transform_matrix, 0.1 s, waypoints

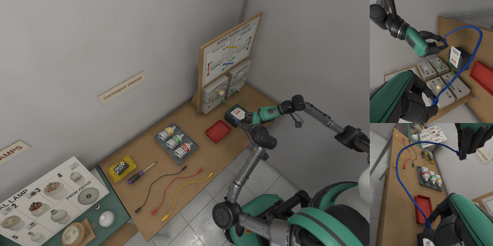R 523 -65 200, 21 5 -98, 36 92 13, 1, tips 16 34 124, 17 57 126, 6 45 63, -10 43 56, -22 42 51. L 532 95 324, 79 26 -55, -22 97 15, 1, tips 11 -35 124, 16 -57 126, 6 -45 63, -11 -43 56, -22 -42 51. Base. Camera 222 526 1053, 50 -23 -84, -47 -88 -4
right matrix: -0.909 0.360 0.211 0.523 0.378 0.924 0.053 -0.065 -0.176 0.128 -0.976 0.200; gripper: 0.001; thumb: 0.016 0.034 0.124; index: 0.017 0.057 0.126; middle: 0.006 0.045 0.063; ring: -0.010 0.043 0.056; little: -0.022 0.042 0.051
left matrix: -0.570 -0.217 0.793 0.532 -0.004 0.965 0.261 0.095 -0.822 0.146 -0.551 0.324; gripper: 0.001; thumb: 0.011 -0.035 0.124; index: 0.016 -0.057 0.126; middle: 0.006 -0.045 0.063; ring: -0.011 -0.043 0.056; little: -0.022 -0.042 0.051
base: 0.000 0.000 0.000

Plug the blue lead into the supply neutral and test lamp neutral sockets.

right matrix: -0.897 0.233 0.374 0.516 0.232 0.972 -0.051 -0.078 -0.375 0.041 -0.926 0.210; gripper: 0.000; thumb: 0.018 0.048 0.120; index: 0.019 0.042 0.120; little: -0.021 0.041 0.052
left matrix: -0.629 -0.137 0.765 0.523 0.053 0.974 0.218 0.100 -0.776 0.178 -0.605 0.294; gripper: 0.000; thumb: 0.014 -0.045 0.122; index: 0.017 -0.049 0.124; middle: 0.006 -0.045 0.064; ring: -0.011 -0.043 0.057; little: -0.021 -0.042 0.051
base: 0.001 0.000 0.000
